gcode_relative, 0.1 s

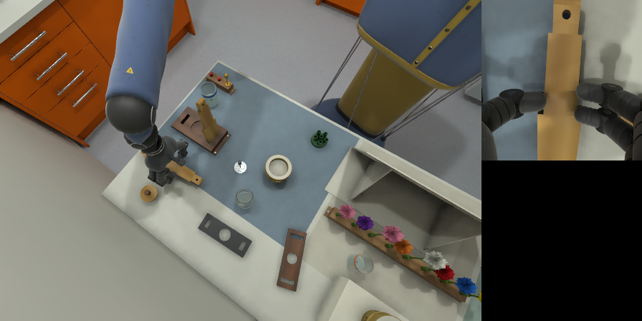R 924 -249 33, 1 1 -100, 95 31 1, 33, tips 0 -29 159, 15 25 161, -15 26 161. Base. Camera 885 102 782, -18 -27 -94, -76 65 -4

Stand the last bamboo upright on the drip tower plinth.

G91 G1 X-0.2 Y-0.8 Z7.1 A0.0 B0.0 C0.0 S17.8
